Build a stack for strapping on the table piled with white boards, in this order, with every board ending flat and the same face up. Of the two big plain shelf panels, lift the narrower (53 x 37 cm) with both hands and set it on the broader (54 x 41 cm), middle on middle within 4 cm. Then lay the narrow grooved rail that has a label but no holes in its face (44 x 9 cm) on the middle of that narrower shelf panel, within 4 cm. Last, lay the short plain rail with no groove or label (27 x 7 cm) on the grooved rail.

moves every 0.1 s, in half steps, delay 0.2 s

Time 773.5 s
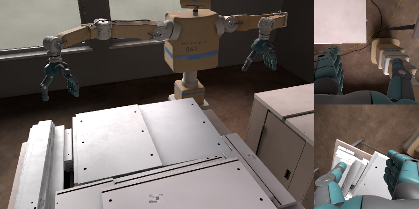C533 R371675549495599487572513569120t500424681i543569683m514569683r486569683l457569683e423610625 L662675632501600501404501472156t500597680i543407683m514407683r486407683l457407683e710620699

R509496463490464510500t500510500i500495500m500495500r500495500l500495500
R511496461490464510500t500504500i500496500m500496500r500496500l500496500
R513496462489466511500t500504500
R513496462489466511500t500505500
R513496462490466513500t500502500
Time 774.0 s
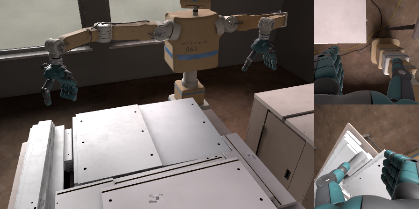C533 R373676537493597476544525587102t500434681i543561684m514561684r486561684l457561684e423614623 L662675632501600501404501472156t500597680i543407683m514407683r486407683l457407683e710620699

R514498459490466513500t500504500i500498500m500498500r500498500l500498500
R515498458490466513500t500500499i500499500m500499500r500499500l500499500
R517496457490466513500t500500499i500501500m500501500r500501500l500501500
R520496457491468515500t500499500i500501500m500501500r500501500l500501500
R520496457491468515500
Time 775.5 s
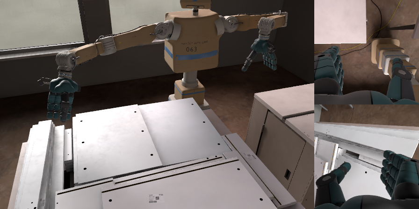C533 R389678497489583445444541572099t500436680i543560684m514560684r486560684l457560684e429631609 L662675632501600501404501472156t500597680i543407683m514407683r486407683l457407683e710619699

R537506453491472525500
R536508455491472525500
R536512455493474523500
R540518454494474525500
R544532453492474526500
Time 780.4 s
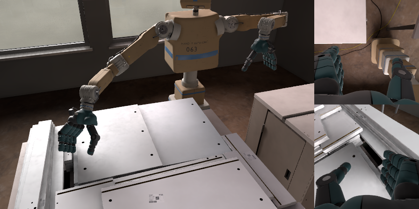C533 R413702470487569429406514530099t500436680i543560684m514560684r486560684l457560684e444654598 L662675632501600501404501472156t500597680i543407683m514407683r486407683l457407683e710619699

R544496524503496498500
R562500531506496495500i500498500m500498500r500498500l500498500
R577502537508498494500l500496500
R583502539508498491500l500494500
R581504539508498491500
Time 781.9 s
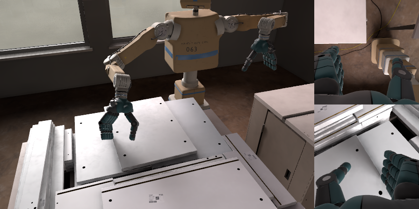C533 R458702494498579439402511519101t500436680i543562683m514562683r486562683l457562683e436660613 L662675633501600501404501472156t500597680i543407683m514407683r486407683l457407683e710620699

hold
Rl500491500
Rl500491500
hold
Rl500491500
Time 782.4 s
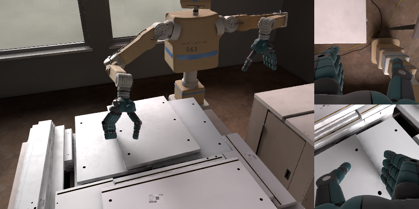C533 R459702495499580440403513518100t500436680i543561683m514561683r486561683l457561683e436660613 L662675633501600501404501472156t500597680i543407683m514407683r486407683l457407683e710620699

hold
hold
hold
hold
hold
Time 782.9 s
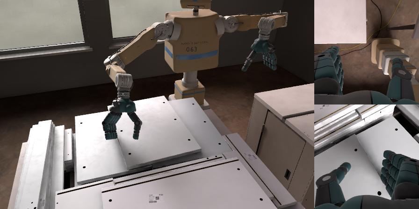C533 R460703495499580440403514519098t500436680i543560683m514560683r486560683l457560683e436660613 L662675633501600501404501472156t500597680i543407683m514407683r486407683l457407683e710619699

hold
hold
hold
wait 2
R512496509502500499500
R524496514504496499500l500493500
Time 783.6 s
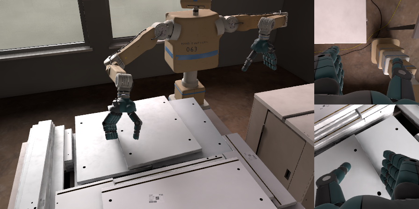C533 R460703495500580440403514519098t500436680i543560683m514560684r486560684l457560683e436660613 L662675633501600501404501472156t500597680i543407683m514407683r486407683l457407683e710620699

R541496524506494498500
R555496531506494495500
R565496538509494493500
R567498541511494491500
R569498540511494491500
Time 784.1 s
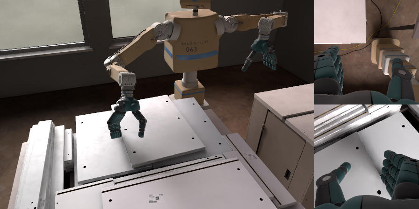C533 R469703500504582443402514513100t500436680i543562683m514562683r486562683l457562683e437662614 L662675632501600501404501472156t500597680i543407683m514407683r486407683l457407683e710619699

R564498537512494493500l500490500
R559498533509494493500
R550496529508496494500l500489500
R534496521
hold
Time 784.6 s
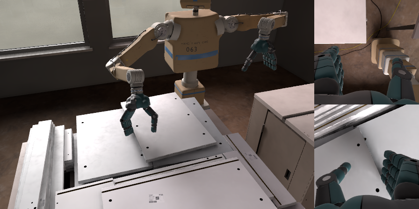C533 R482703508510586450401515506100t500436680i543562683m514562683r486562683l457562683e439665613 L662675632501600501404501472156t500597680i543407683m514407683r486407683l457407683e710619699

R508496507504504495500l500488500
hold
hold
hold
Rl500489500
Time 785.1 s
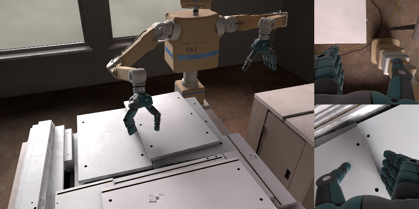C533 R484703509512587452402517506099t500436680i543560684m514560684r486560684l457560684e440666612 L662675633501600501404501472156t500597680i543407683m514407683r486407683l457407683e710619699

hold
Rl500490500
hold
hold
hold
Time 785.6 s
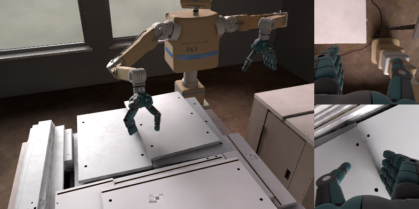C533 R485704509512587452402517507098t500436680i543559684m514559684r486559684l457559684e440666612 L662675633501600501404501472156t500597680i543407683m514407683r486407683l457407683e710619699

Rl500491500
R500490500t500503500i500497500m500497500r500497500l500496500 L502498503t500496500i500503500m500503500r500503500l500503500
R494474499t500509500i500491500m500491500r500491500l500499500 L502498496499500506500t500491500i500509500m500509500r500509500l500509500
R488458501t500512500i500488500m500488500r500488500l500501500 L499498486500500513500t500488500i500512500m500512500r500512500l500512500
R479448506504504499500t500512500i500488500m500488500r500488500 L497500480498500517500t500489500i500511500m500511500r500511500l500511500
R471450512509510498500t500512500i500489500m500489500r500489500 L495502474498500520500t500490500i500511500m500511500r500511500l500511500
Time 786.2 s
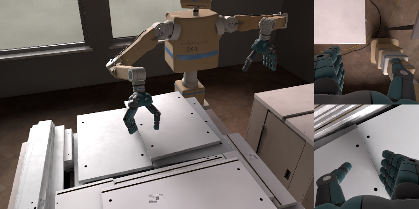C533 R484699509512587452402518507087t500441680i543554684m514554684r486554684l457554684e438662612 L662675630496600501404497472149t500589681i543415684m514415684r486415684l457415684e710623697

R464462523514518495500t500503500i500499500m500499500r500499500l500499500 L492502471498500520500t500490500i500511500m500511500r500511500l500511500
R462476532519524492500t500510499i500495499m500495499r500495499l500495499 L490502467495500519500t500490500i500511500m500511500r500511500l500511500
R461484538524528492500t500504500i500495500m500495500r500495500l500495500 L487502467493500518500t500491499i500511500m500511500r500511500l500511500
R462488539524528492500t500504500i500495500m500495500r500495500l500495500 L483502465493500518500t500491499i500511500m500511500r500511500l500511500
R465494540523528490500t500503500i500499500m500499500r500499500l500499500 L479504463493500518500t500491499i500511500m500511500r500511500l500511500
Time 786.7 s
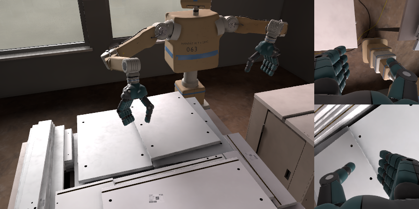C533 R475691515509593463406520528068t500452680i543547683m514547683r486547683l457547683e432649611 L659676621478598498406478473118t500575681i543431684m514431684r486431684l457431684e709636693

R468496540523530490500t500512498i500496499m500496499r500496499l500496499 L478504462491500517500t500490500i500511500m500511500r500511500l500511500
R471498540523530490500t500501500i500498500m500498500r500498500l500498500 L475504461491500517500t500489500i500511500m500511500r500511500l500511500
R473498541523528490500t500506499i500496500m500496500r500496500l500496500 L475504461492500519500t500489500i500511500m500511500r500511500l500511500
R475498542523530490500t500496501i500499501m500499501r500499501l500499501 L474504460493500518500t500489500i500511500m500511500r500511500l500511500
R475498542521530491500 L471504459493500518500t500489500i500512500m500512500r500512500l500512500
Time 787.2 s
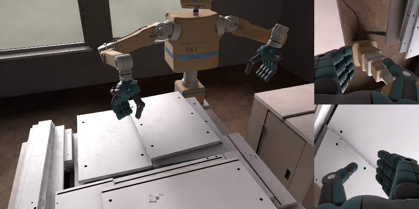C533 R466691525510598481420520556059t500458680i543542683m514542683r486542683l457542683e428640614 L652678610462592492411461475089t500562681i543447684m514447684r486447684l457447684e705653684

R475498542521530491500i500501500m500501500r500501500l500501500 L471504459492502519500t500489500i500512500m500512500r500512500l500512500
R475498542523528490500 L471506459493502518500t500489500i500512500m500512500r500512500l500512500
R476498544524528492500 L469506461493500518500t500488500i500506500m500506500r500506500l500506500
R476498544522530493500 L468504462493500518500t500488500i500505500m500505500r500505500l500505500
R477496546522530493500 L469504461495500516500t500499499i500502499m500502499r500502499l500502499
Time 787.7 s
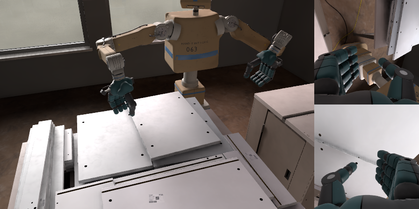C533 R459691536516599497440512579061t500455680i543542684m514542684r486542684l457542684e426634617 L644680598447584487419445479059t500548681i543464684m514464684r486464684l457464684e697668673

R479496544522528493500 L468504462495500516500t500494499i500505499m500505499r500505499l500505499
R479496544522528493500 L468504462495500516500t500497500i500501500m500501500r500501500l500501500
R479496544524528492500 L468504462494502515500t500495500
R479494544525530493500 L466504463495502514500t500499500i500499500m500499500r500499500l500499500
R480496543524530494500 L465506461495500514500t500492498i500503499m500503499r500503499l500503499
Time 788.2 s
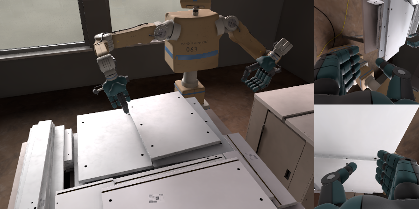C533 R453691547524596513465496594062t500455680i543542684m514542684r486542684l457542684e423628621 L635681586434574485428432482048t500541680i543467684m514467684r486467684l457467684e686679664

R480496543524528494500 L465504461495500514500t500497500i500499500m500499500r500499500l500499500
R480496543524528494500 L466504463495500514500i500499500m500499500r500499500l500499500
R483494543522528493500 L465504464495500514500
R483494543522528493500 L462504464495500514500
R480494543525530493500 L463504465497500512500
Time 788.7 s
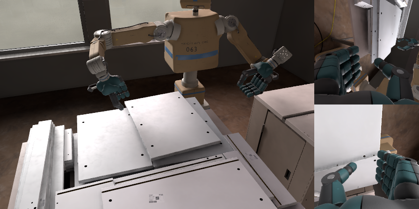C533 R448691558535590525491477597062t500455680i543542684m514542684r486542684l457542684e422624624 L625683575425564483438423485045t500538680i543466683m514466683r486466683l457466683e675686655

R482494545525530493500 L463506465497500512500
R483494543524528494500 L462506464497500512500
R483492543525526496500 L461504467497500512500
R483492543526528495500 L461504467496500511500
R483494543524528494500 L460504468497500510500
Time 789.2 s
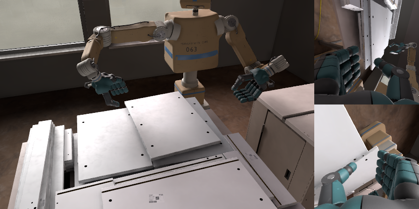C533 R443690568548581533515455588062t500455680i543542684m514542684r486542684l457542684e421621627 L614685564418554483448416488045t500538680i543466683m514466683r486466683l457466683e663691647

R483496543524528494500 L460504468497500510500
R483496541524528494500 L460504468497500510500
R485500539524528494500 L458504469497500510500
R486504541524530494500 L457504470497500510500
R486508541524530494500 L458506472496500508500
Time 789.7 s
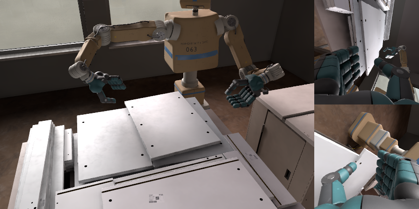C533 R438690577561571536534436569062t500455680i543542684m514542684r486542684l457542684e420620631 L602687555413545482456411490045t500538680i543466683m514466683r486466683l457466683e652692641

R488510540524530494500 L458506472496498508500
R488514537522530493500 L458506472496498508500
R490518536521530494500 L456506473497498510500
R490522536521530494500 L455506474499498508500
R493524536521530494500 L455508474498498507500
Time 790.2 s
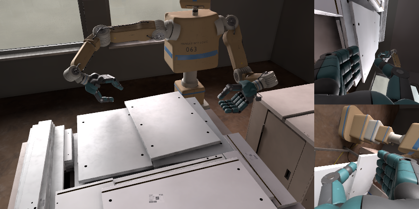C533 R434695586575559530546422542062t500455680i543542684m514542684r486542684l457542684e418624637 L590689546409537481464407492045t500538680i543466683m514466683r486466683l457466683e642693636

R493528533518532494500 L456510476498498507500
R492532532516532495500 L458510475498498507500
R495530529515528496500 L461508479498498507500
R497524522512522496500 L471508485499498506500
R500510513506512498500 L485504494
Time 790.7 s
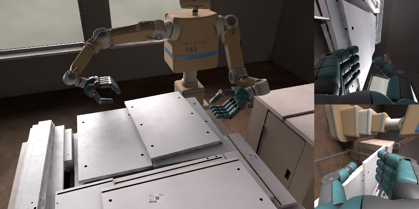C533 R432704594584551516550414513062t500455680i543542684m514542684r486542684l457542684e417630645 L578692539407530480470405494045t500538680i543466683m514466683r486466683l457466683e632692632

R502500506 L497498500
R504494505
hold
hold
hold
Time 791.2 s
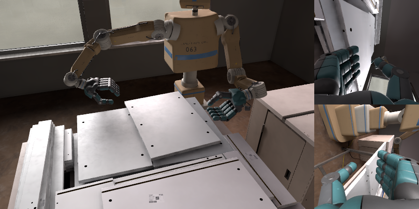C533 R432705595586550513549413508062t500455680i543542684m514542684r486542684l457542684e417632646 L576693538407529479471404493045t500538680i543466683m514466683r486466683l457466683e631692632

hold
L502494503
L504492505
hold
L501496504
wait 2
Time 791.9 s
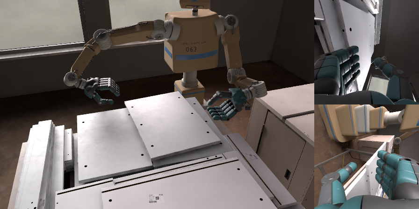C533 R432706595586550513549413508062t500455680i543542684m514542684r486542684l457542684e417632646 L576693538407529479471404493045t500538680i543466683m514466683r486466683l457466683e631692632

R511504494t500505500i500495500m500495500r500495500l500495500
R518514484
R524520476t500505500i500495500m500495500r500495500l500495500
R528522474500500500500t500505500i500495500m500495500r500495500l500495500
R527522476502502499500t500505500i500495500m500495500r500495500l500495500
R528518481500502497500t500505500i500495500m500495500r500495500l500495500
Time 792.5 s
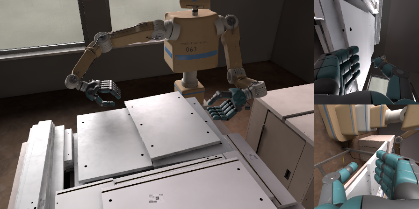C533 R435710591586550513549413508053t500459681i543538684m514538684r486538684l457538684e419639644 L576693538407530479471404493045t500538680i543466683m514466683r486466683l457466683e631692632

R531510491499504493500t500505500i500495500m500495500r500495500l500495500
R532504498500504487500t500506500i500495500m500495500r500495500l500495500
R532500505501506484500t500506500i500495500m500495500r500495500l500495500
R534498504501506484500t500506500i500495500m500495500r500495500l500495500
R535498506501506484500t500505500i500495500m500495500r500495500l500495500
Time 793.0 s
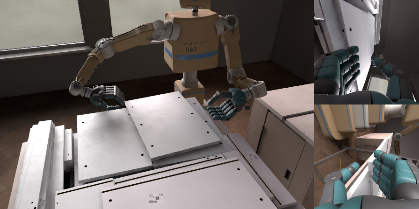C533 R443714587590543511543410506039t500465681i543530684m514530684r486530684l457530684e421648644 L576693538407529479471404493045t500538680i543466683m514466683r486466683l457466683e631692632

R535498506501506484500t500505500i500495500m500495500r500495500l500495500
R533498507502506483500t500505500i500495500m500495500r500495500l500495500
R532498505502506483500t500505500i500495500m500495500r500495500l500495500
R529498505502506486500t500505500i500495500m500495500r500495500l500495500
R525496503500504490500t500505500i500495500m500495500r500495500l500495500
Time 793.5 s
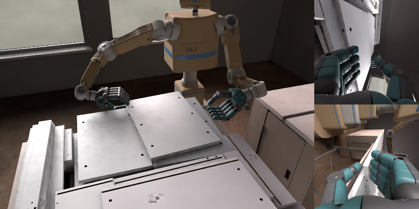C533 R452714587595529507529404502025t500472680i543523683m514523683r486523683l457523683e422654647 L576693538407529479471404493045t500538680i543466683m514466683r486466683l457466683e631692632

R515496503499502493500t500505500i500495500m500495500r500495500l500495500
Rt500505500i500495500m500499500r500501500l500501500
R502498503500500500500t500500499i500495500m500501500
Ri500494500
Rt500499500
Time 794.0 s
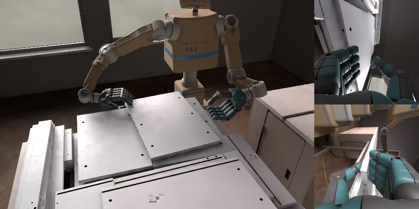C533 R456714587597522504522402501017t500476681i543519684m514519684r486519684l457519684e423657648 L576693538407529479471404493045t500538680i543466683m514466683r486466683l457466683e631692632

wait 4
Rt500509497i500495499m500495499r500495499l500495499
Rt500518493i500492497m500492497r500492497l500492497
Rt500524490i500489496m500489496r500489496l500489496
hold
Rm500489496r500489496l500489496
R500494503i500490496
